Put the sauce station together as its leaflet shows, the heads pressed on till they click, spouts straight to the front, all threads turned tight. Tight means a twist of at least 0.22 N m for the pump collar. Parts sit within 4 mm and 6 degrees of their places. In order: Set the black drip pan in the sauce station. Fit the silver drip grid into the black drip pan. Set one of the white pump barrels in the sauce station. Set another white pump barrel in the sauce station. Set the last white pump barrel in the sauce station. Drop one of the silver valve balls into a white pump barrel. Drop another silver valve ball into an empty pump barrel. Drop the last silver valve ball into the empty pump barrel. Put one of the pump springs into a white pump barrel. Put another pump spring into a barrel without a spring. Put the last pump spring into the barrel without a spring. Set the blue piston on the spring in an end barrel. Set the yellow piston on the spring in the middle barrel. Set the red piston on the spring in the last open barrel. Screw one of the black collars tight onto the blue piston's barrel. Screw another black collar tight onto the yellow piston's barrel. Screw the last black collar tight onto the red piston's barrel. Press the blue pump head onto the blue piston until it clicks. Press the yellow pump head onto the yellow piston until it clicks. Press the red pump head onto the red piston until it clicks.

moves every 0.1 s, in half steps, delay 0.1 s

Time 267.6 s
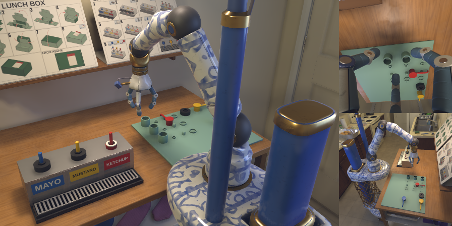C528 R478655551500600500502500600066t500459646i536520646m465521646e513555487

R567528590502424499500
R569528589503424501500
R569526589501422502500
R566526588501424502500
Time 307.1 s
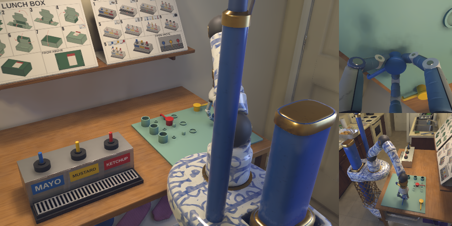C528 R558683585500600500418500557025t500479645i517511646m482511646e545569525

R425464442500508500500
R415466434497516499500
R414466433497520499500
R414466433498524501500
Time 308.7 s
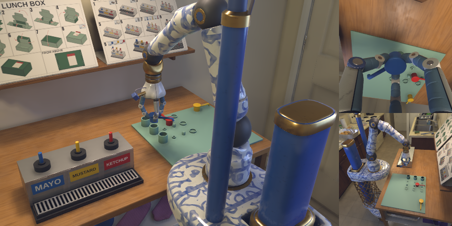C528 R487654531501600501475500597025t500479645i517511646m482511646e530547480

R415466434498530501500
R414466433498530501500
R414468433500530500500e474506479
R413468435500530500500e467508479
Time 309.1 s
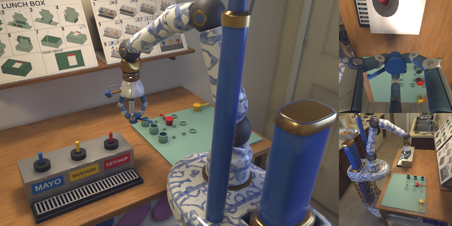C528 R469647517501600500496500600025t500479645i517511646m482511646e528547475

R412468434498530501500
R413468435499530503500
R415468434499528503500
R414468433498528501500
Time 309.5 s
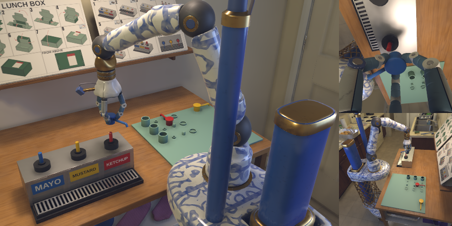C528 R450640503500600500518499598025t500479645i517511646m482511646e520549471

R412472434500530500500
R412474434500530500500
R411478432498528501500
R411482432498526501500
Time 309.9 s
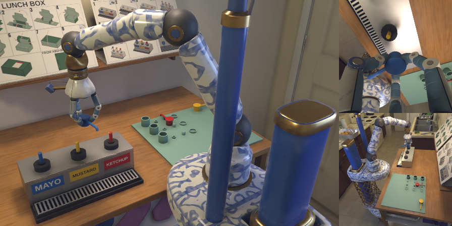C528 R431634489501600500538499592025t500479645i517511646m482511646e509554468

R411488432498526501500
R412502434501520502500
R417516438501514502500
R437536453498508501500
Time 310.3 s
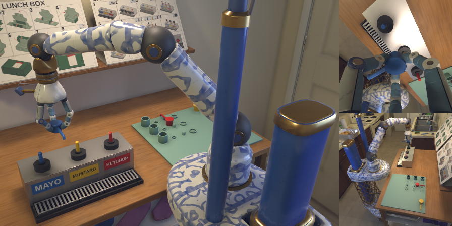C528 R413633475501600501553499585025t500479645i517511646m482511646e494564463

R459548472498504501500
R481544486499502503500
R494530494
R501516502
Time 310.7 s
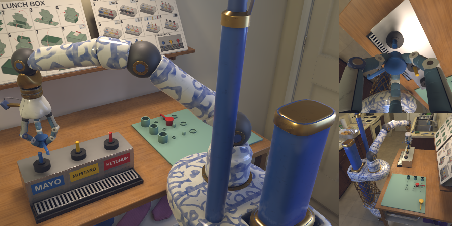C528 R405642469501600500556499583025t500479645i517511646m482511646e485573461

hold
R501500502
hold
hold
hold
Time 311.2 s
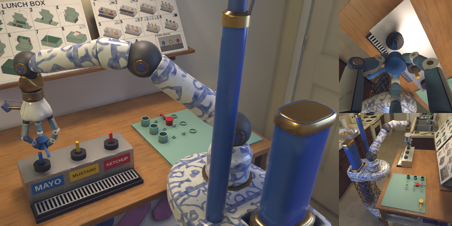C528 R405643469500600500556500583025t500479645i517511646m482511646e486573461

R493504500502500499500
R486510500502498496500
R483520500504498495500
R484524498
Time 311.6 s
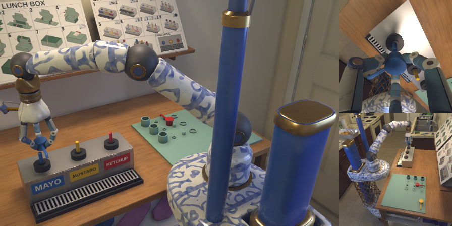C528 R403645469502600501555498584025t500479645i517511646m482511646e484576461

R492524498502500499500
R497520499
R501518502
R501514502
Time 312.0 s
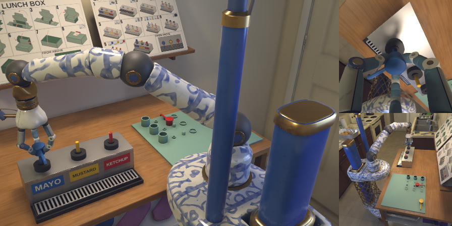C528 R401649469503600502555496584025t500479645i517511646m482511646e481580460

R500512500
hold
hold
hold
R500520500
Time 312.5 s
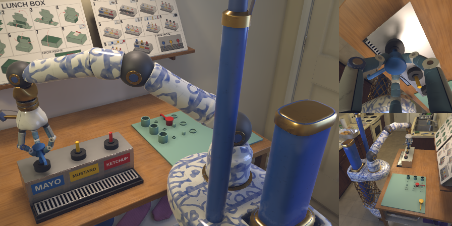C528 R401650469503600502555497584025t500479645i517510645m482511645e481580460

R501528502
R501528502
hold
hold
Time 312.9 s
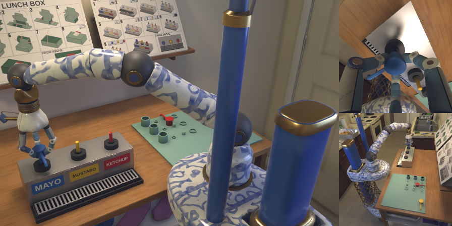C528 R401652469502600502555497584024t500479645i517510645m483510645e480580460

hold
R500510500t500520490i474485483m525485484
R500502500t500507497i490494496m510494496
R498502501t500499500i500500501m500500501
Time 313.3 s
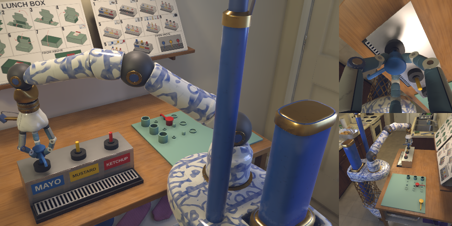C528 R401652469502600502555497584025t500479645i517510645m482510645e481580460

R500502500t500499500i501500500m500501500
Rt500499500i501501500m499501500
R500500500t500498500i501501499m499501499
R500490500t500494500i506503499m495503499
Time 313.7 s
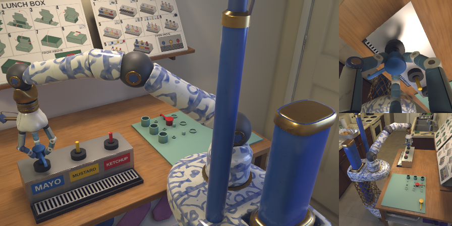C528 R401652469503600502555496584030t500476645i519512646m480512646e480580460

R500476500t500489501i511506500m490505500
R501458502t500492501i509505501m492504501
R506446508
R520450523500498500500
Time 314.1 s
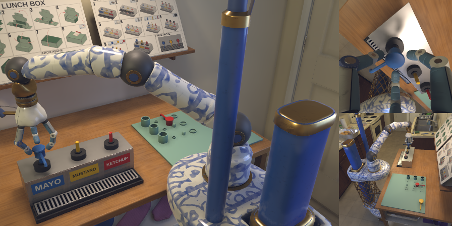C528 R401645469503600502555497584049t500467646i528517646m472516646e481580461

R537464540500496500500
R557486560500494500500
R570504576500490500500
R575512582499484498500
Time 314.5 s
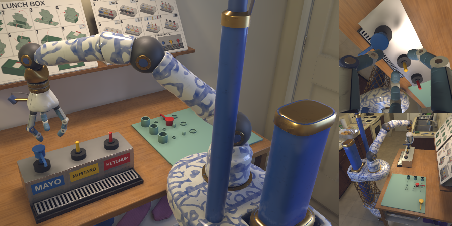C528 R410640479502600502552497585051t500466646i529517646m471516646e488571463

R576516584500478500500
R575518582502474499500
R576518584502472499500
R575518582500472500500
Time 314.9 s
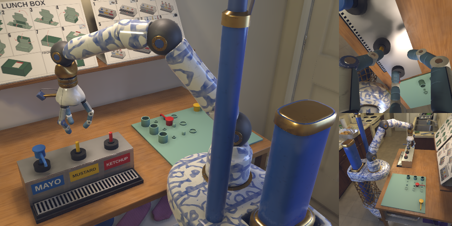C528 R426643497502600503537497593051t500466646i529517646m471517646e499561470

R575518582500470500500
R575518582500470500500
R573518584499472498500
R576518584499472498500
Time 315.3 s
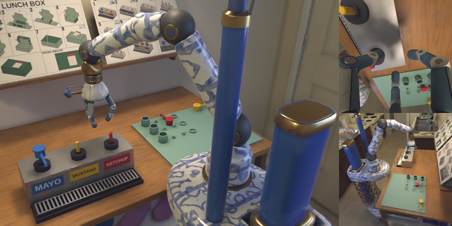C528 R442648514501600502516498599051t500466646i529517646m471517646e508555476

R575518582502472499500
R575518582502472499500
R573518584500470500500
R573520584500470500500
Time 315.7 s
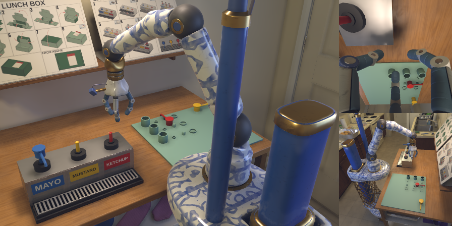C528 R458651532501600502496498600051t500466646i529517646m471517646e514554483

R576518584500472500500
R575518582500472500500
R575518582500472500500
R574520585502470499500
